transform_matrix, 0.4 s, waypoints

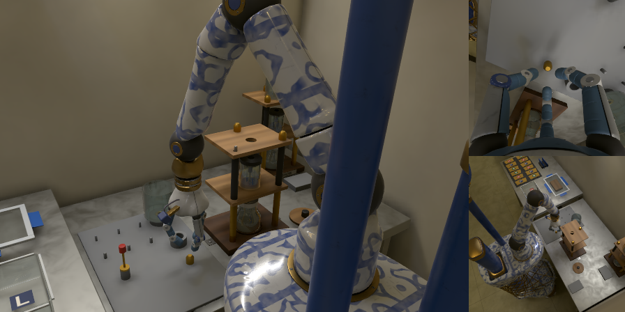R 396 112 76, -2 0 -100, 100 -3 -2, 33, tips 0 -24 146, 21 12 146, -21 12 146. Base. Camera -299 462 676, 75 -51 -43, -55 -84 3
matrix: 0.034 0.999 -0.018 0.396 0.999 -0.034 0.001 0.112 0.000 -0.018 -1.000 0.076; gripper: 0.033; thumb: 0.000 -0.024 0.146; index: 0.021 0.012 0.146; middle: -0.021 0.012 0.146
base: 0.000 0.000 0.000

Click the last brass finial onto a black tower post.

matrix: 0.034 0.999 -0.003 0.397 0.999 -0.034 0.003 0.113 0.003 -0.004 -1.000 0.041
